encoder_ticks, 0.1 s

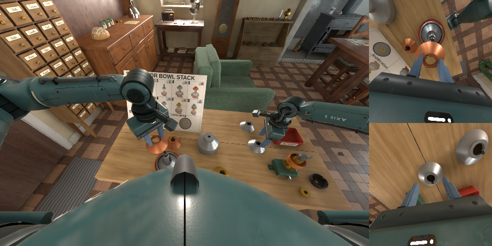R joints 87 66 -114 99 -96 65 -38, 425 -373 69, 0 -1 -100, 95 -31 0, 59. L joints 85 37 -87 125 87 -92 130, 342 103 204, 0 1 -100, -68 73 1, 37. Torso joints 447. Base. Head 0 50. Camera 106 0 571, 64 0 -77, 0 -100 0
3042,2803,755,3173,959,2786,1619,59,3020,2471,1056,3465,3039,997,3530,37,447,0,0,2048,2049,2618

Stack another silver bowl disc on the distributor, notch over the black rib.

3010,2784,747,3149,948,2750,1622,59,3017,2428,1035,3486,3025,1015,3594,28,447,0,0,2048,2049,2618
